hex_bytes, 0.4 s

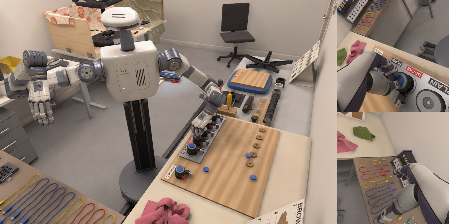R -504 543 788, 0 100 0, 25 0 -97, 96, tips 15 -12 123, 21 106 124, 4 106 125, -13 107 122, -28 104 102. L 117 865 997, 0 100 0, 86 0 51, 5, tips 15 -37 125, 24 -58 125, 6 -56 126, -10 -41 66, -21 -39 59. Base. Camera 959, -3 58 81, 100 5 0

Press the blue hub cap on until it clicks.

80080080080080080000080080080080080080080080080080080080080080080080581B8AB800800800FFF8017CD7F57F581A8038008287F6800800800800800800800800800
